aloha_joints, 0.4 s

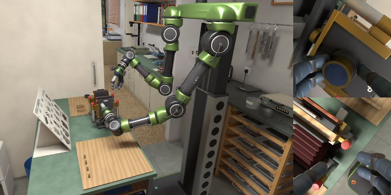R joints 33 -5 137 46 -99 125, 433 -330 1111, 26 0 -97, -74 -64 -20, 42, tips 0 -30 145, 12 29 146, -12 29 147. L joints -21 20 53 121 -67 91, 533 -184 1013, -13 -96 -26, 47 -29 83, 37, tips 0 28 145, 12 -26 146, -12 -26 146. Torso joints 747. Base. Camera 780 1023 1605, -37 -85 -38, -92 38 4
[-0.361, 0.350, 0.917, 2.116, -1.177, 1.596, 0.29, 0.000, 0.028, 0.145, 0.012, -0.026, 0.146, -0.012, -0.026, 0.146, 0.568, -0.084, 2.392, 0.800, -1.727, 2.190, 0.33, 0.000, -0.030, 0.145, 0.012, 0.029, 0.146, -0.012, 0.029, 0.147, 0.747, 0.000, 0.000, 0.000]

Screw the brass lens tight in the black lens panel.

[-0.368, 0.330, 0.941, 1.983, -1.490, 0.728, 0.17, 0.000, 0.018, 0.142, 0.012, -0.019, 0.145, -0.012, -0.017, 0.144, 0.568, -0.083, 2.392, 0.800, -1.726, 2.189, 0.33, 0.000, -0.029, 0.145, 0.012, 0.028, 0.146, -0.012, 0.029, 0.147, 0.747, 0.000, 0.000, 0.000]
